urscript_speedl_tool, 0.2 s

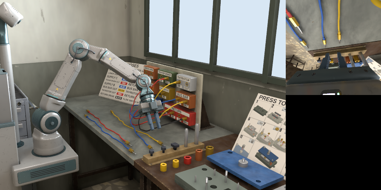R 62 512 1359, 26 85 -46, 89 -2 46, 26. Base. Camera 611, 0 25 97, 100 0 0

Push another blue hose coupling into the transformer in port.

speedl(in_tool([0.035, -0.109, 0.095, 0.21, -0.01, 0.21]), a=5)
rq_move(195)
set_base([0.000, 0.000, 0.00])
